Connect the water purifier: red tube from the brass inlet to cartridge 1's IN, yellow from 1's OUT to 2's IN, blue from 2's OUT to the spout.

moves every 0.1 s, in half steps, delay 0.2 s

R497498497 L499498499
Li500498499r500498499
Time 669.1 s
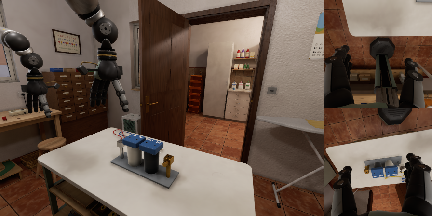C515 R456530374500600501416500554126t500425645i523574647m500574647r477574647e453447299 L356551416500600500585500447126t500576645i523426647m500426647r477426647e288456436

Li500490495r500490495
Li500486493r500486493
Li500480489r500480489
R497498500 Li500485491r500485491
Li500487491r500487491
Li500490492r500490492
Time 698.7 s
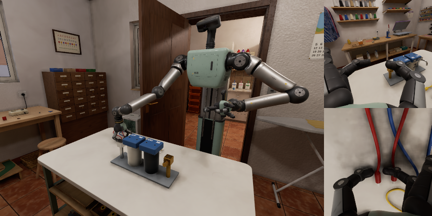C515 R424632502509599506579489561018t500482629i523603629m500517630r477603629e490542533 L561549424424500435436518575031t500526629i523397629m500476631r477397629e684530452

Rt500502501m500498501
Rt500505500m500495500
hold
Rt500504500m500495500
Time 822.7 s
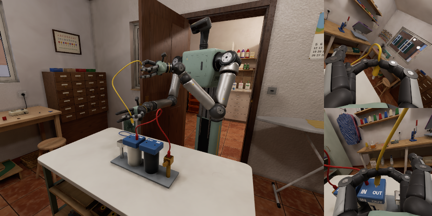C515 R456565441471502404405511529000t500491628i523577645m500505629r477577645e520567573 L468495468404495473480445581000t500510630i523422645m500494632r477422645e586561470

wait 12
R500500497 L513508485499496499500
R501502493501498501500 L528520466496492499500
R501502490504496501500 L542534446491486498500e556508485
R501504490506496502500 L554546430490480496500e569508486
R499502492506498502500m500466467 L555552426488476495500
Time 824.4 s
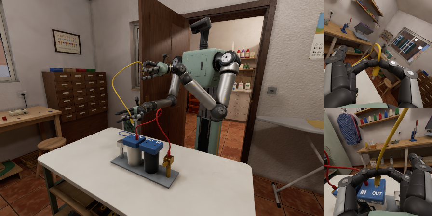C515 R455566440472503404404510528000t500491628i523577645m500505629r477577645e518566572 L472498463405495469476447582000t500510630i523422645m500494632r477422645e593562468

R500500494507498501500 L555554429487472494500
R500500494507496501500 L551554436485472492500t500483487m500526479
R498500496507496501500 L549554442485472490500t500481485m500529475
R498500496507496501500 L548554446485470490500i500501500r500501500e527512527
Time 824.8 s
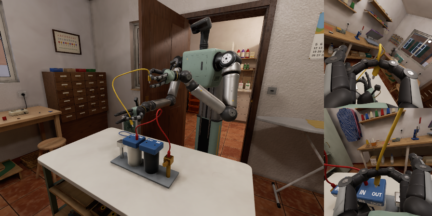C515 R455567437474507404404508526000t500491628i523577645m500504629r477577645e516565571 L484510446412496453459456580000t500510630i523422645m500494632r477422645e607565470

R501500496507496501500t500522482m500468469 L547552450488470489500e520510529
R502502494506496502500t500519485i500497501m500471474r500497502 L547552456488470489500t500479483m500531471e516510533
R502500494506496502500t500517488i500494502m500474480r500494503 L546552460487470488500t500477480i500499500m500534466r500499500e511510536
R502500494506494502500t500514491m500478485r500493503 L543550466488472487500t500475478m500536462e504510535
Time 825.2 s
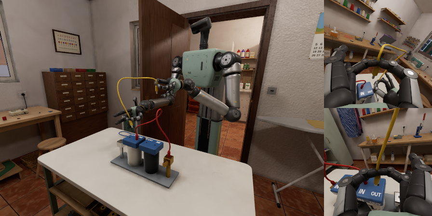C515 R455567436477512403403506523000t500491628i523577645m500504629r477577645e513564570 L494522434424497435440468573000t500510630i523423646m500494632r477423646e613567476

R501500493506494502500t500511493i500498501m500482488r500497501 L542550471491472486500t500477481i500501500m500533467r500501500e499510534
R501502493504494504500t500512492i500502499r500502499 L541552472492470485500t500480484i500504501m500530473r500504501e495508533
R502502491503494505500i500504499r500504498 L538550475492472485500t500483488i500504502m500526479r500504502
R502504491500494506500m500481487r500505498 L537554479492472485500t500486490i500503501m500523483r500503501
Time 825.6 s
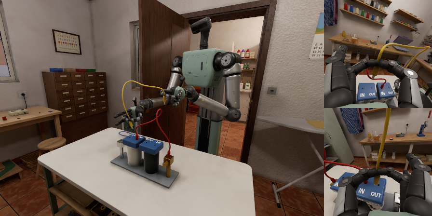C515 R455568434481516403402503520000t500490629i523573647m500504630r477571648e510563568 L504533426439498421423481561000t500510630i523423646m500493632r477423646e615569483

R502504494496496504500i500503499 L537554482495472485500i500499500r500499500
R502502494493496505500 L533558484496472483500i500498499r500498499
R502502494493496505500 L525560487496472483500e469508544
R502502494495496503500 L506568490498476485500i500498499r500498499e457506555
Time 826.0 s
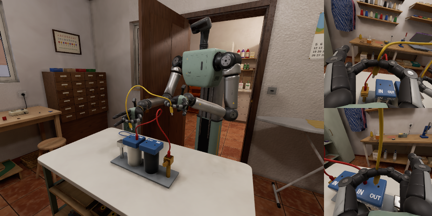C515 R456569432484514402401499516000t500490629i523577646m500504630r477576646e508562567 L513545421456500410410494544000t500510630i523426647m500494632r477426647e613570490

R503504497493498502500 L482574490499480486500i500498499r500498499
R503502497492498503500 L450574487
R502504494493496505500 L425564482501496499500t500484489m500524481
R502504491495496503500 L412550470503500500500
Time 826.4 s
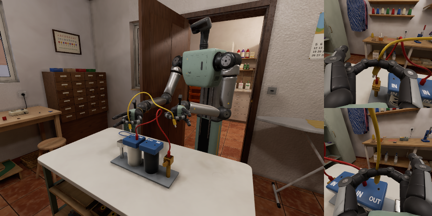C515 R456570430486509401401497514000t500490629i523577646m500504630r477577646e507561566 L512561418472502404404506528000t500510630i523423646m500494632r477423646e602571499

R504506493495498503500 L411538461t500482486m500527477
R505506494496498502500 L436522470503500500500t500480483m500530472
R505502494 L463508481t500478481m500533468
R504498498499500501500 L485500492
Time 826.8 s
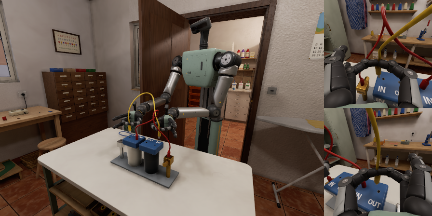C515 R456572428488504401401495512000t500490629i523577646m500504630r477577646e506560564 L493572410472503404404506528000t500510630i523423645m500494632r477423645e584567497

R504496501499500501500 Lt500481485i500504501m500529474r500504501
Lt500484488i500505502m500525480r500505502
Lt500486490i500502501m500522483r500502501
Li500499500r500499500
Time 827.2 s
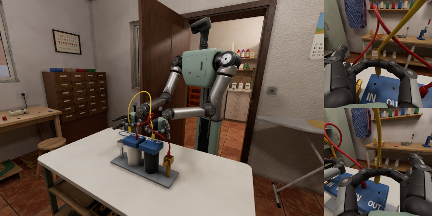C515 R457572428489503401401495511000t500490629i523577646m500504630r477577646e506560564 L490572409472503404404505528000t500510630i523425646m500494632r477425646e581566496

Li500497499r500498499
R501498501 Lr500498499
Li500498499
hold
